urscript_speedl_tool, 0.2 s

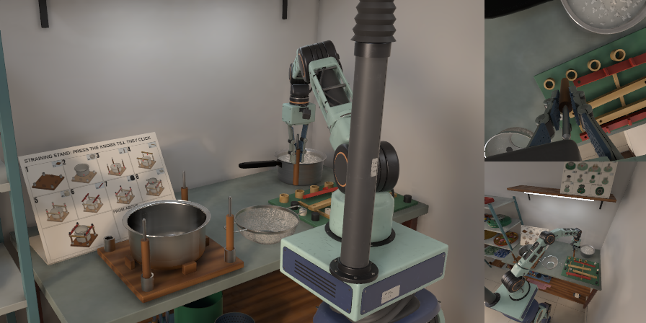R 189 540 1671, 0 100 0, 89 0 45, 18. Base. Camera 1551, 0 32 95, 100 -1 0

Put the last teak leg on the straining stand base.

speedl(in_tool([0.000, 0.000, 0.000, 0.00, 0.00, 0.00]), a=5)
rq_move(255)
set_base([0.000, 0.000, 0.00])
